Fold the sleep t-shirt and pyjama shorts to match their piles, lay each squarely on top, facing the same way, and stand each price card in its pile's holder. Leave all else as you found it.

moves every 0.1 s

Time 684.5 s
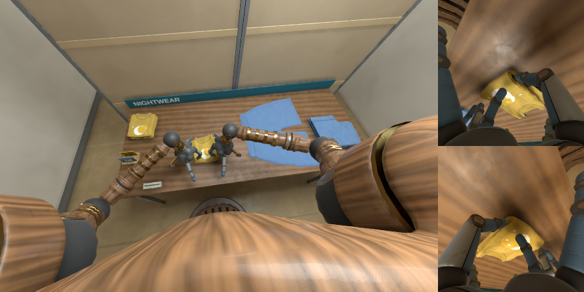C563 R498724349479598496404479484036t500472679i646500657m500528679r354500658e610639317 L457724342521598503404521484037t500528679i646500657m500472679r355500658e377654257

R494507500501500498500 L506506501500500502500
R495504500 L505505500500500502500
R496503500500500499500 L503503500
L501501500
hold
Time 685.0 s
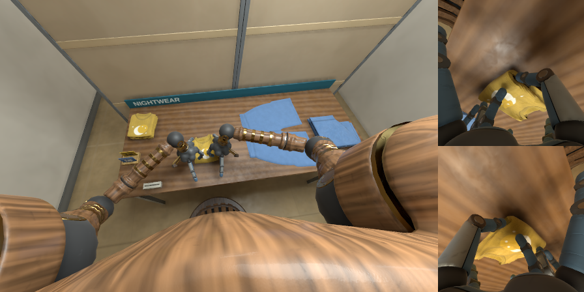C563 R496726349481598496403481484036t500472679i646500657m500528679r354500658e606640319 L458726343519598503403519484037t500528679i646500657m500472679r355500658e380655259

hold
R500501498 L500501499
R500503499 L500503499
R501505499 L500505499
R500506499 L500506499
R500508499 L500508499
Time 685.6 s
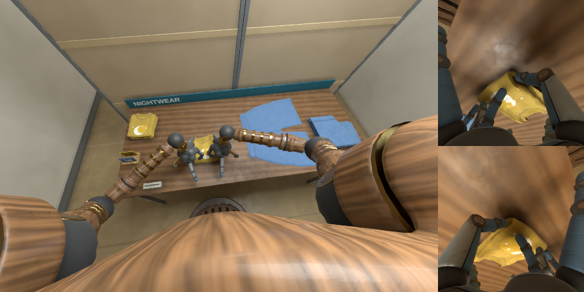C563 R496728349481598496403481484036t500472679i646500657m500528679r354500658e606641318 L458729343519598503403519484037t500528679i646500657m500472679r355500658e380655259

R500510499 L500510499
R500511499 L500511499
R500510499 L501510499
R500509499 L500509499
R501507499 L500507499
